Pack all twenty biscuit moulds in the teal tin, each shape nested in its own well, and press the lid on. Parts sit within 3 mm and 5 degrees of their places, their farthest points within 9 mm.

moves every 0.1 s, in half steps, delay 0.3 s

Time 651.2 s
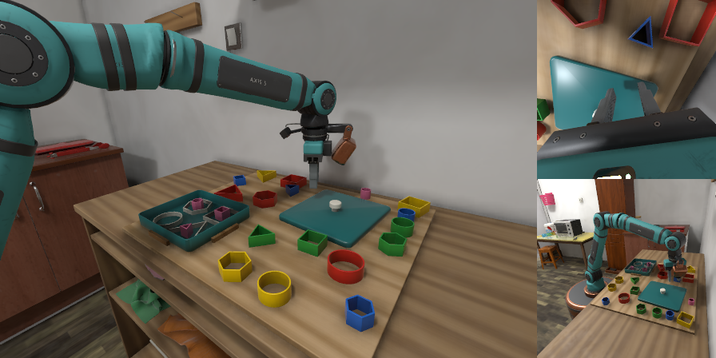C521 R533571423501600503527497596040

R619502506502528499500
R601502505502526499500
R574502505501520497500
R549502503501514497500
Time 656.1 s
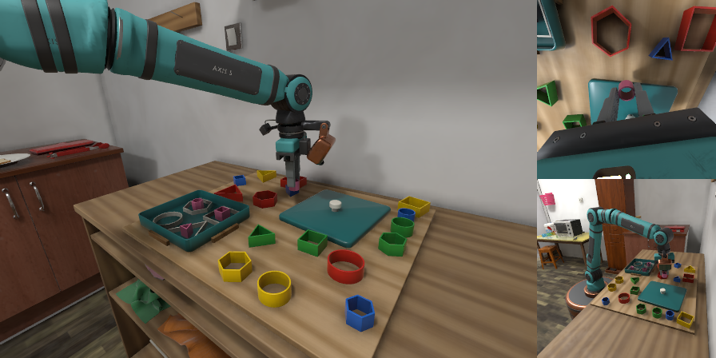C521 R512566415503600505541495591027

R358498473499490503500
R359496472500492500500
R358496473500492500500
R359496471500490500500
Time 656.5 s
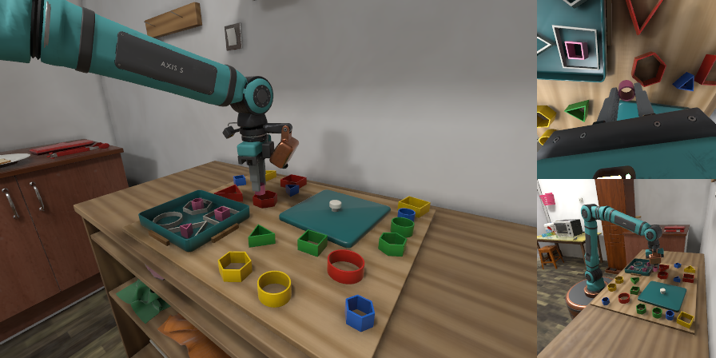C521 R489566411502600505536495593027

R358498473501490502500
R359500472501490502500
R362502473501490502500
R376506474500490500500
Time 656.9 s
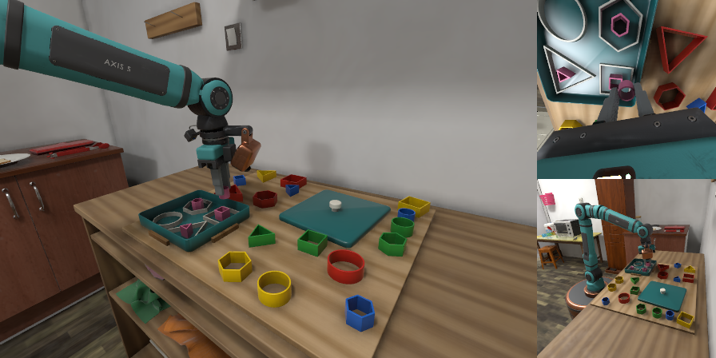C521 R466566406502600505531495595027

R392510478500490500500
R421512483
R446514489500496502500
R471512492500498502500
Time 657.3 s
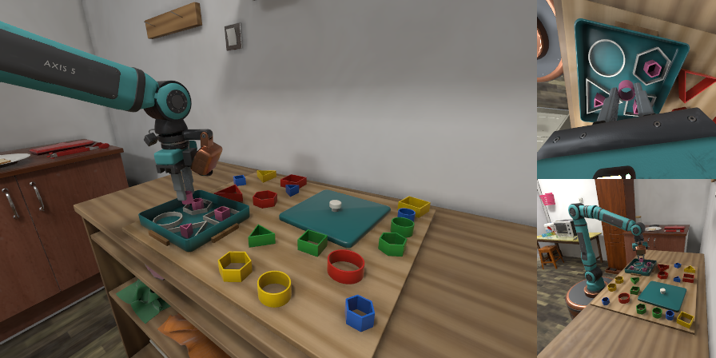C521 R443567402502600505525495597027

R487508497
hold
hold
hold
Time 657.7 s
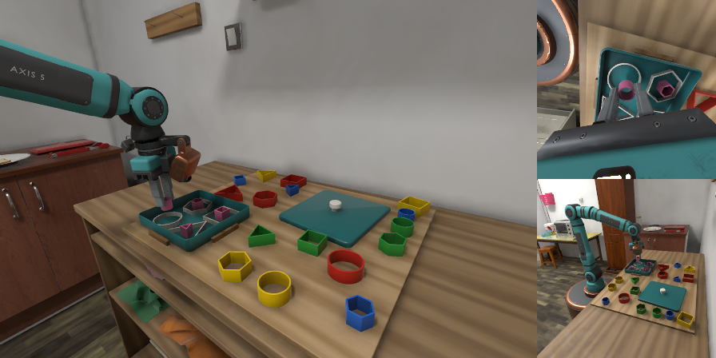C521 R433569400502600505522495597027

hold
hold
R500498498
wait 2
R501502496
R501508496500500502500
R501514496
R500520498
R500522500
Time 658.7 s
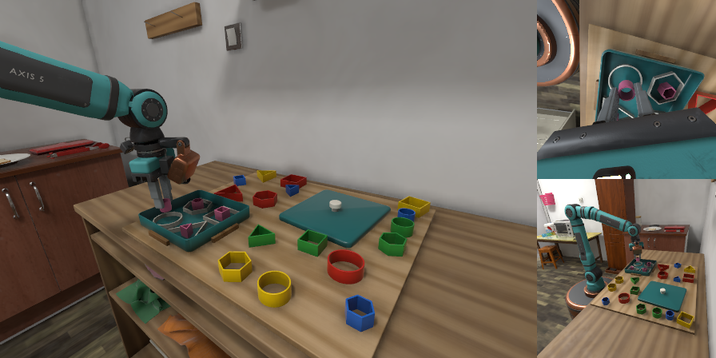C521 R432570400501600505522495597027

R498524500
R500524500
R498524498
R500520498
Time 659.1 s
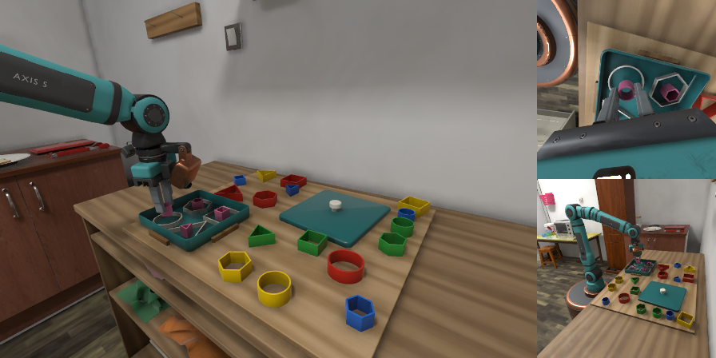C521 R433573399500600505522495597027

R500516498
hold
hold
R498500498
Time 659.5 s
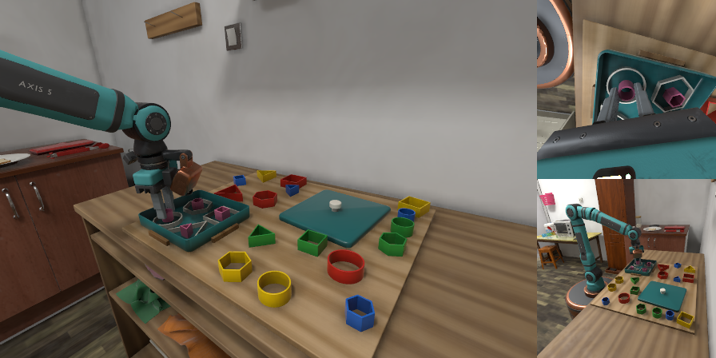C521 R432578399500600505522495597027

hold
hold
R498500498500500500510
R500500498500500500506
R500498498
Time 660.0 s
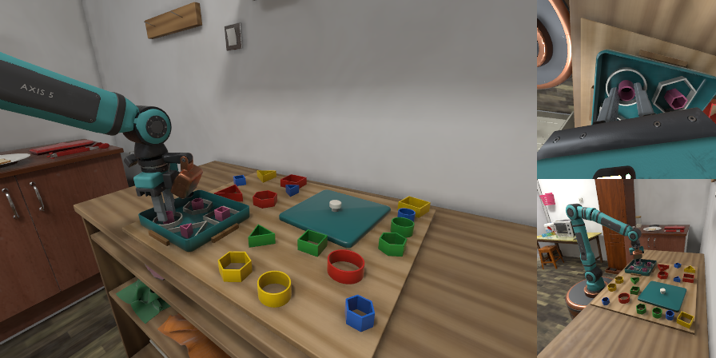C521 R433579399500600505522495597027

hold
R500490498
R500480498
R503466495500498500500
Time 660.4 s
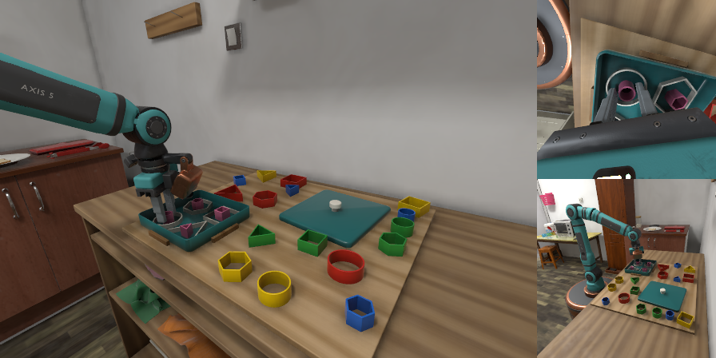C521 R433579399500600505522495597033

R510454490
R526454478500494500500
R545464462498490500500
R568476445498486500515
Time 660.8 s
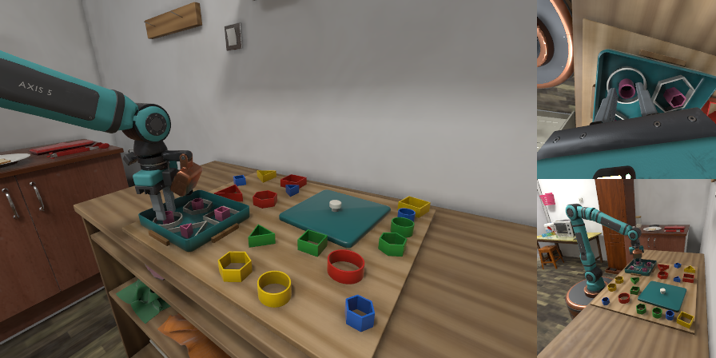C521 R433577399500600505522495597033

R586488428498484498500
R599494418498484498500
R606498411498482498500
R610498410498482498500
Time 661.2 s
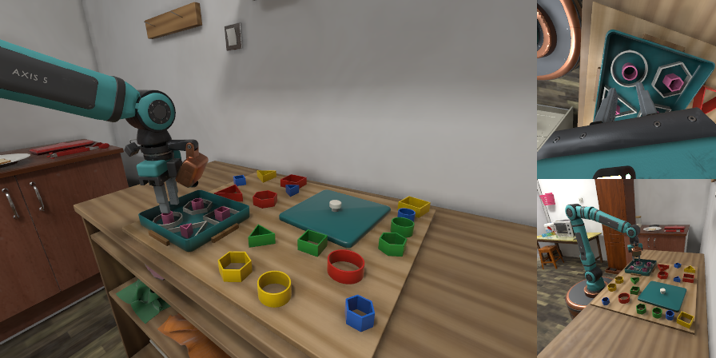C521 R439570394500600504517496598041

R609498409498482498500
R610498410498484498500
R608498409498484498500
R610500409498482498500
